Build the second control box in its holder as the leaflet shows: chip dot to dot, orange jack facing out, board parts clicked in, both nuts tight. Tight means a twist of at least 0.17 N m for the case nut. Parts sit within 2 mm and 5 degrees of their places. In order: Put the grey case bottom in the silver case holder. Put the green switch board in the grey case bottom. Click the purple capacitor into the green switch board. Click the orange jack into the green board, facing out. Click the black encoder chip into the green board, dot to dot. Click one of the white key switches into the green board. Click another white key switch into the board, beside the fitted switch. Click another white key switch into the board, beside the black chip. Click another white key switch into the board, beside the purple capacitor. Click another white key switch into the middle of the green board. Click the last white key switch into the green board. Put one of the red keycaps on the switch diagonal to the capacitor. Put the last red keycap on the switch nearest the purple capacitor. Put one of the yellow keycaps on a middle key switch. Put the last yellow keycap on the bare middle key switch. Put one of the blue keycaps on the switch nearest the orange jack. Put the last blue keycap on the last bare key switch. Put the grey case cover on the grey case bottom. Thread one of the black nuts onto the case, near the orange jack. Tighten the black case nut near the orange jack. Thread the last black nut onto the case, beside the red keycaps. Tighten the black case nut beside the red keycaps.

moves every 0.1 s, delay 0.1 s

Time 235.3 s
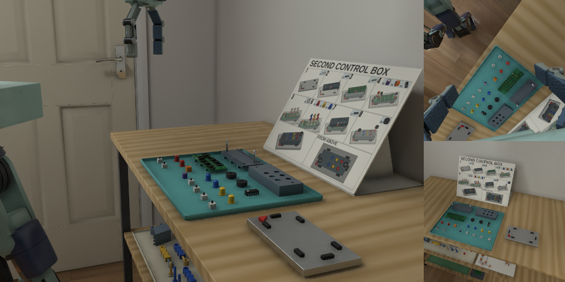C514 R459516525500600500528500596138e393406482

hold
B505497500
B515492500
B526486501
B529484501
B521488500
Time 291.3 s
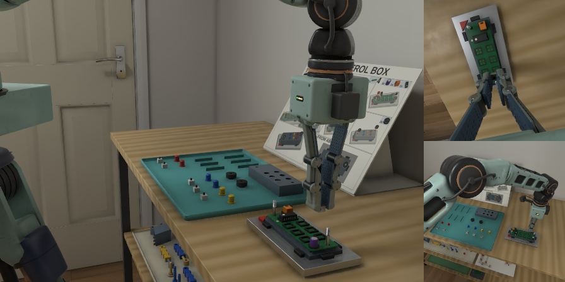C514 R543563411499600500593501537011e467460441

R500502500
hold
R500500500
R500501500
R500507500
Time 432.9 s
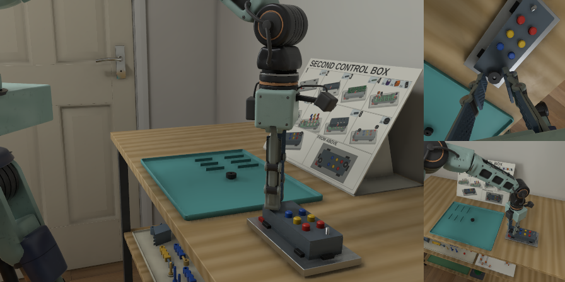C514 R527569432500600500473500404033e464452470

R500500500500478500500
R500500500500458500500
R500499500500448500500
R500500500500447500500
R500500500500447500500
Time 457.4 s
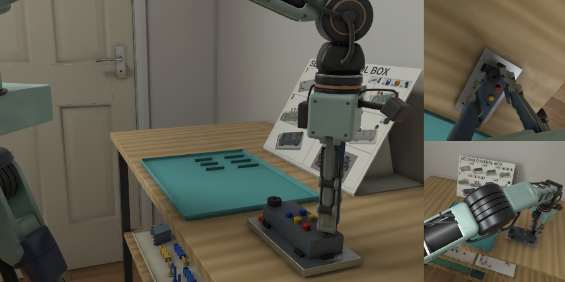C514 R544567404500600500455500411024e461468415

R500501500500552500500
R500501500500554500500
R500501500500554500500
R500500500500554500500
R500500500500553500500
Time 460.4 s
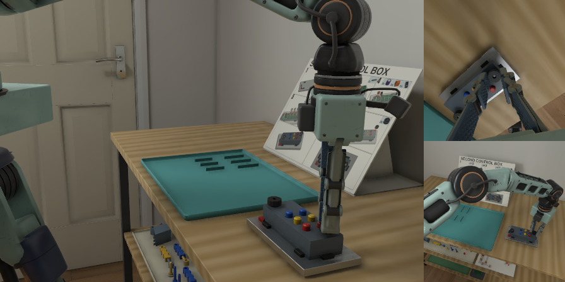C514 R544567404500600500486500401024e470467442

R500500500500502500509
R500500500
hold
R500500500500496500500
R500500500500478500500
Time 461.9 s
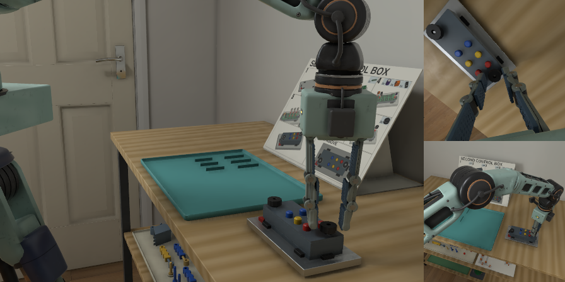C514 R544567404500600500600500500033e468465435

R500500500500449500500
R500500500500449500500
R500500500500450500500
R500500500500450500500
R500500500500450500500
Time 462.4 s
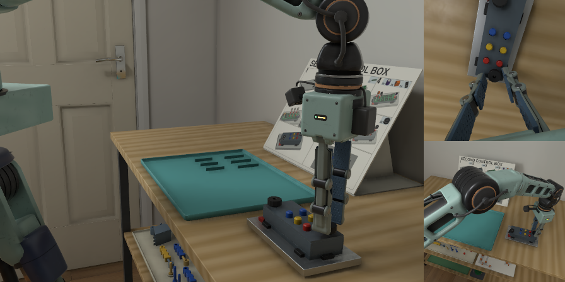C514 R544567404500600500557500582033e466465430

R500500500500450500500
R500500500500450500500
R500500500500449500500
R499500500500448500500
R500500500500450500500
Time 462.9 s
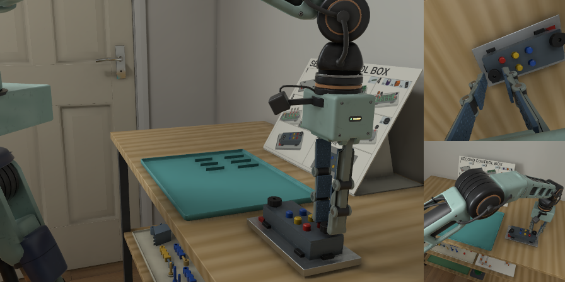C514 R544567404500600500465500594033e465465426

R500501500500449500500
R500501500500449500500
R500501500500452500500
R500500500500471500500
R500500500500490500500
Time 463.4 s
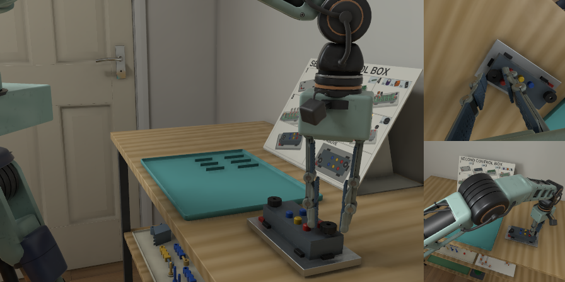C514 R544567404500600500405500531033e463466421

hold
hold
R500500500500501500467
hold
hold
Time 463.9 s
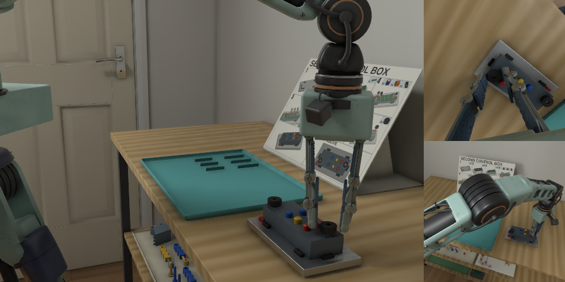C514 R544567404500600500404500527029e463466421

hold
hold
hold
R500500500500503500500
R500501500500521500500
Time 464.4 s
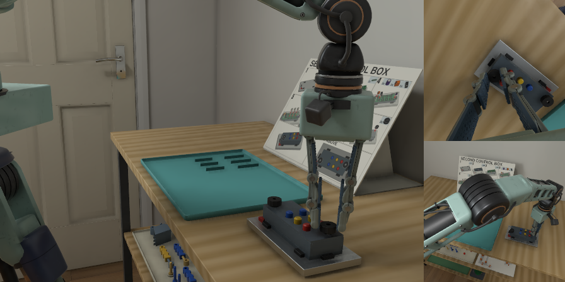C514 R544567404500600500404500528024e463466421

R500501500500541500500
R500501500500551500500
R500501500500551500500
R500501500500550500500
R500501500500551500500
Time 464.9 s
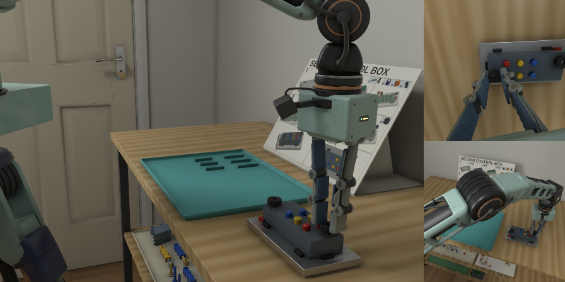C514 R544567404500600500452500588024e464465424

R500501500500551500500
R500501500500551500500
R500501500500551501500
R500501500500550501500
R500501500500550500500
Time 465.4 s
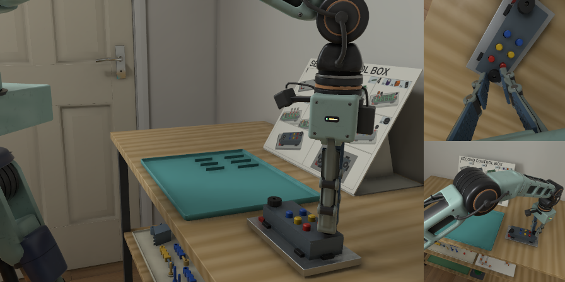C514 R544567404500600500545500590024e466465429

R500501500500552500500
R500501500500552500500
R501501500500551500500
R501501500500550500500
R501501500500551500500
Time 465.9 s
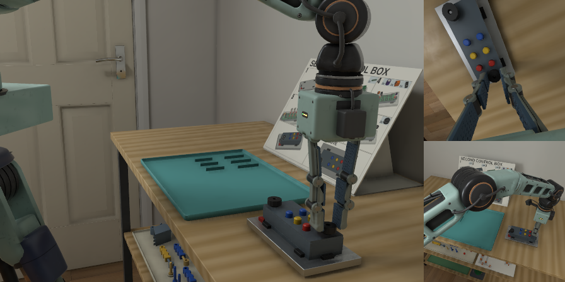C514 R544567404500600500599500515024e468466433

R500501500500551500500
R500501500500551500500
R500501500500551500500
R500501500500551501500
R500501500500551501500
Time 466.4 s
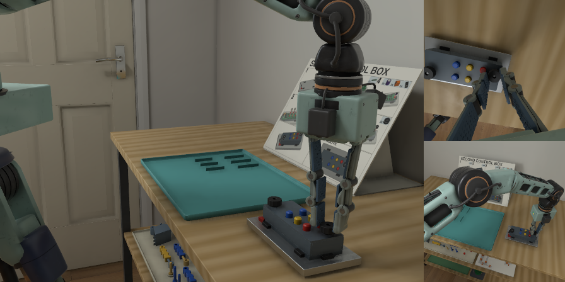C514 R544567404500600501568500427024e469466437

R500501500500550500500
R500501500500550500500
R500501500500547501500
R500500500500530501500
R500500500500511500510
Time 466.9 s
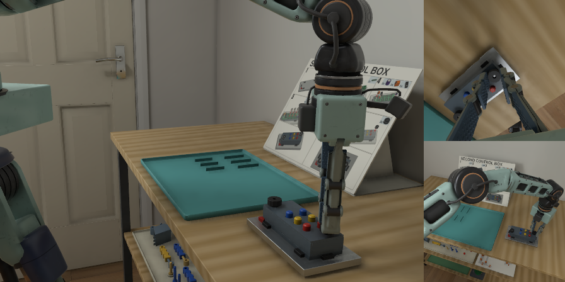C514 R544567404500600500486500401024e470468442

R500500500500502500509
hold
hold
R500500500500496500500
R500499500500478500500
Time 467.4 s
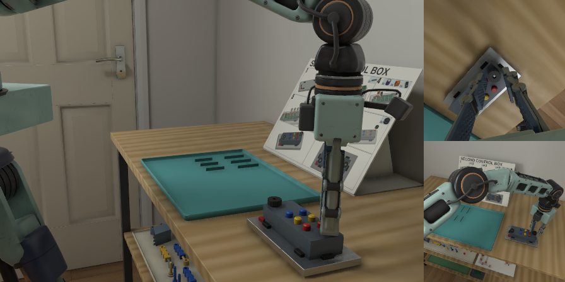C514 R544567404500600500482500402033e470468442

R500498500500459500500
R500499499500450500500
R500500500500449500500
R501500500500449500500
R500499500500449500500
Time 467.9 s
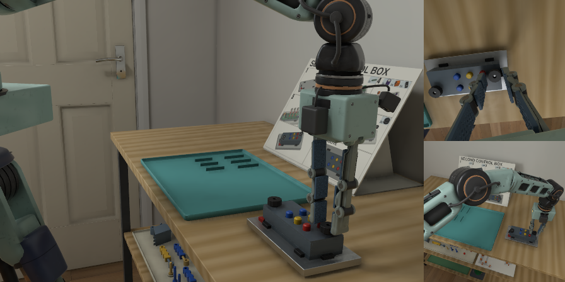C514 R544567404500600500557500418033e469467439

R500499500500449500500
R500500500500450500500
R500501500500450500500
R500500500500450500500
R499500500500449500500
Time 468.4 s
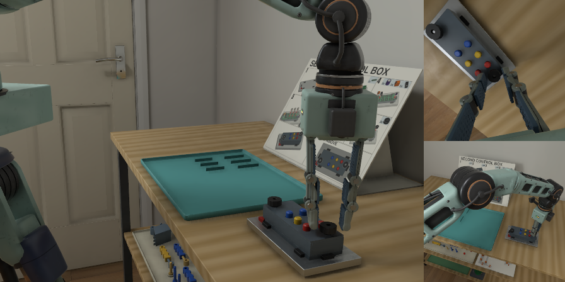C514 R544567404500600500600500500033e468466435

R500500500500448500500
R500500500500450500500
R500500500500449500500
R500500500500449501500
R500500500500450501500
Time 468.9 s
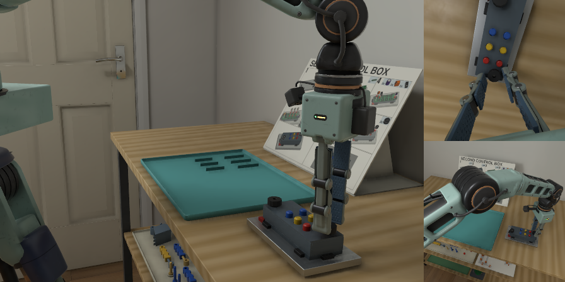C514 R544567404500600499556500583033e466464430

R500500500500449500500
R500500500500450500500
R500500500500450500500
R500500500500448500500
R500500500500450500500
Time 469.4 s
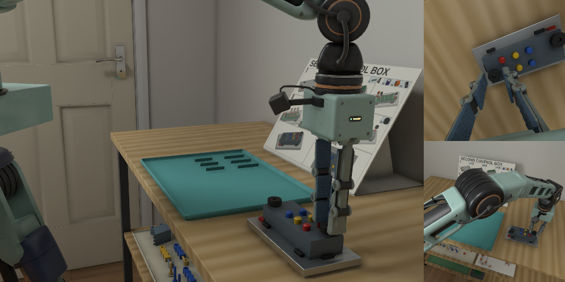C514 R544567404500600499464501593033e465465426

R500501500500450500500
R500501500500450500500
R500500500500453500500
R500500500500471500500
R500501500500490500500
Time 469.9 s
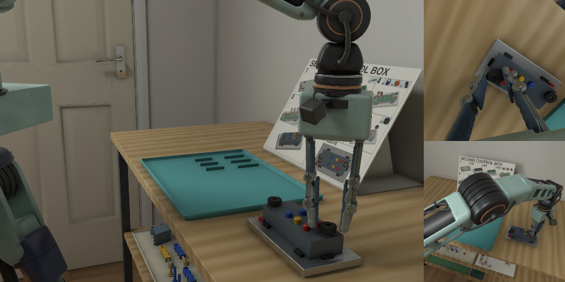C514 R544567404501600500405501531033e463465421

hold
R500500500
R500500500500501500488
hold
hold
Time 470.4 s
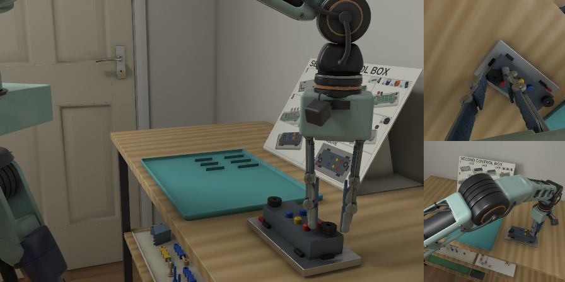C514 R544567404501600500404501527033e463465421

hold
hold
hold
hold
R500500500500500500494
R500500500500503500500
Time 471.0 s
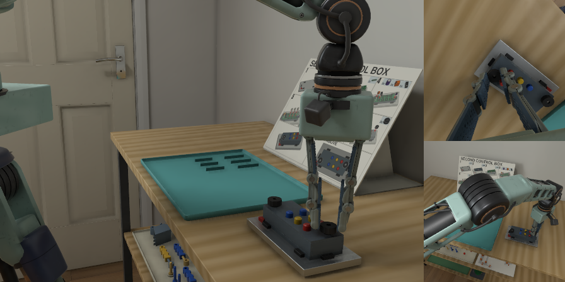C514 R544567404501600500404501528024e463465421

R500500500500522500500
R500500500500542500500
R500500500500550500500
R500500500500551501500
R500500500500551501500
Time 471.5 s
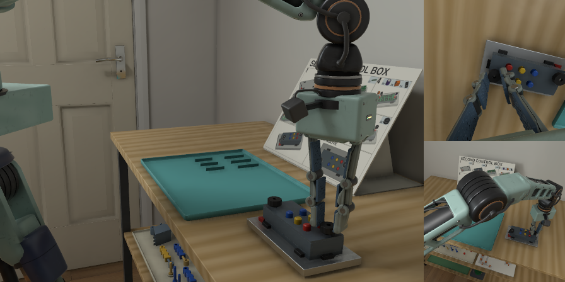C514 R544567404501600500430501572024e464465423

R500500500500552500500
R500500500500553500500
R500500500500552500500
R500500500500552500500
R500500500500552500500
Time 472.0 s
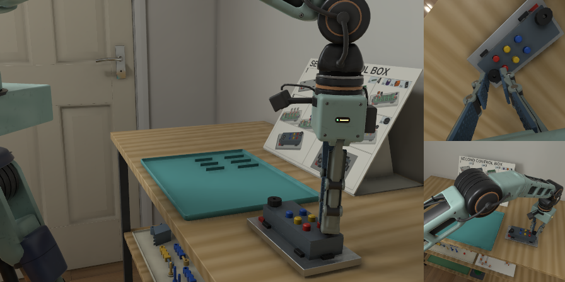C514 R544567404500600500520500598024e466465428

R500500500500551500500
R500500500500551500500
R500500500500552500500
R500500500500552500500
R501500500500552500500
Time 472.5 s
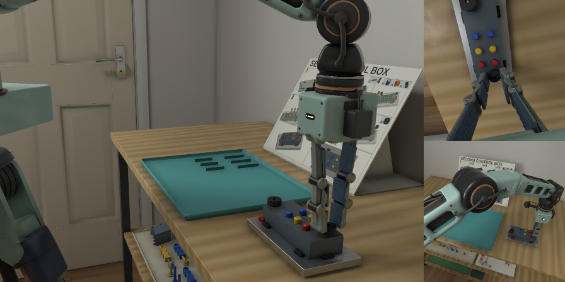C514 R544567404499600500593500538024e467466432

R501500500499551500500
R500500500499552500500
R500500500500551500500
R500500500500552500500
R500500500500551500500
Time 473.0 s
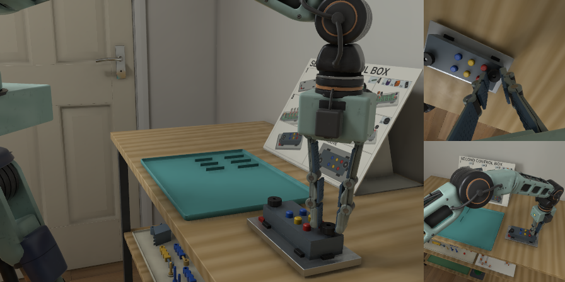C514 R544567404500600501583501444024e469467437

R500500500500552500500
R500500500500552500500
R500500500500552500500
R500500500500548500500
R501500500500530501500
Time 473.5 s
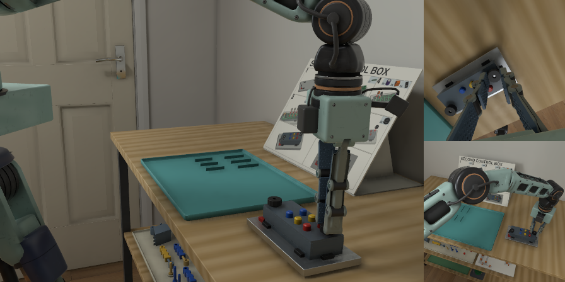C514 R544568404501600500500500400024e470467441

R501500500500511501500
hold
hold
R500500500500500499510
R500500500500500499509
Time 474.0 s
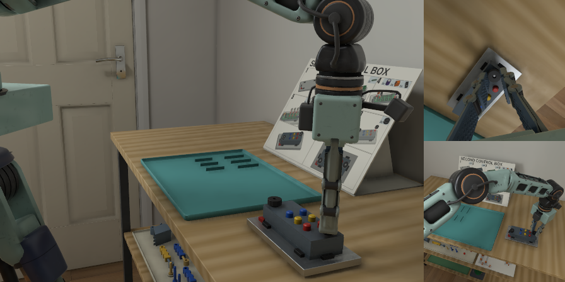C514 R544568404500600500473500404024e470469442

R500500500
hold
hold
R500499500
R500498500500489501500
R500499500500468500500
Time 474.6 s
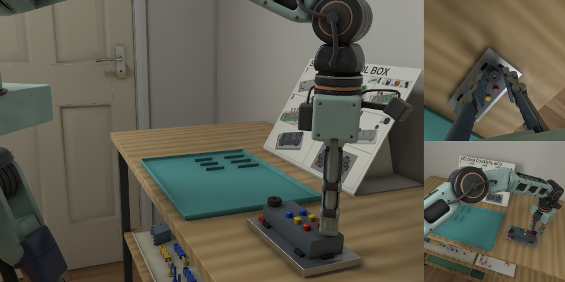C514 R544567404501600500473501404033e470468442

R500500500500454500500
R499500500500450500500
R500500500500449500500
R500500500500449500500
R500499500500449500500
